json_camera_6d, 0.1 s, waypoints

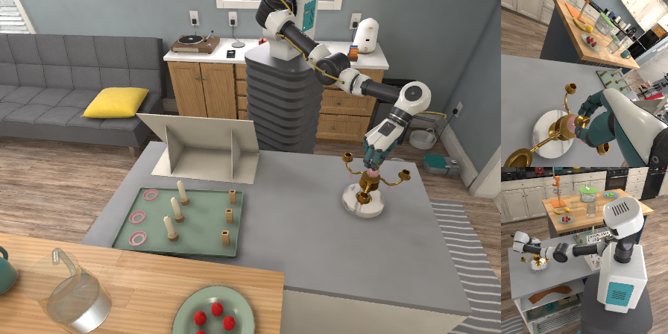R 395 -10 899, 2 73 68, -84 38 -38, 20, tips 16 29 124, 24 64 125, 7 64 125, -10 42 56, -22 42 51. Base. Camera 798, -3 -74 -68
{"arm": {"position": [0.395, -0.010, 0.899], "rotation": [0.542, 0.563, -0.624, -0.840, 0.383, -0.383], "gripper": 0.020, "thumb": [0.016, 0.029, 0.124], "index": [0.024, 0.064, 0.125], "middle": [0.007, 0.064, 0.125], "ring": [-0.010, 0.042, 0.056], "little": [-0.022, 0.042, 0.051]}, "base": [0.000, 0.000, 0.000]}

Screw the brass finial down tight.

{"arm": {"position": [0.395, -0.010, 0.899], "rotation": [0.897, 0.280, -0.342, -0.441, 0.618, -0.651], "gripper": 0.028, "thumb": [0.015, 0.024, 0.125], "index": [0.024, 0.069, 0.125], "middle": [0.007, 0.069, 0.125], "ring": [-0.010, 0.041, 0.056], "little": [-0.021, 0.041, 0.052]}, "base": [0.000, -0.001, 0.001]}
